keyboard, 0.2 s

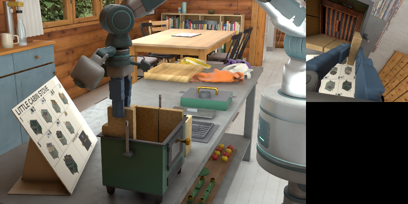R -92 329 991, 0 100 0, -34 0 -94, 19. Base. Camera 590, 0 29 96, 100 0 0

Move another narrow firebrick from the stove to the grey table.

> r51 x19
